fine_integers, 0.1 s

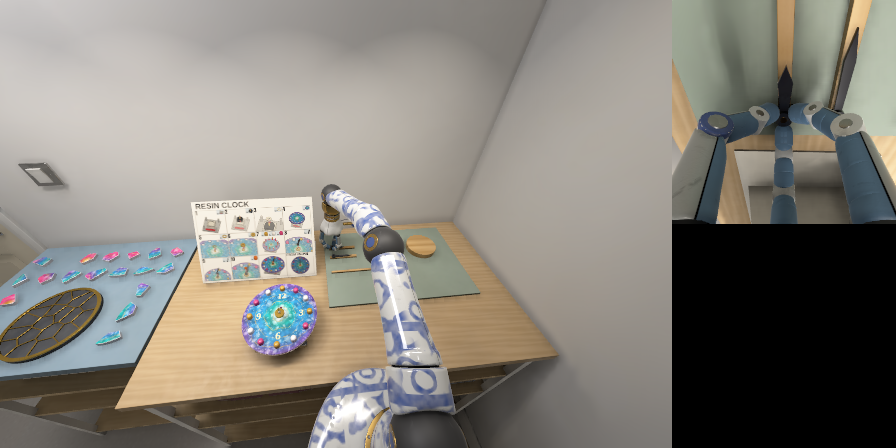R 693 90 32, 0 0 -100, -87 49 0, 12, tips 0 -14 146, 11 7 147, -14 8 148. Base. Camera 25 143 704, 77 -8 -64, -10 -99 0
69346,9026,3224,-15877,27097,20,1239,0,-1368,14629,1106,703,14662,-1378,773,14751,0,0,0

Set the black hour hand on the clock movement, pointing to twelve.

69350,8934,3392,-15882,27105,-1,0,0,-979,14447,703,396,14361,-678,372,14350,-5,-1,-2
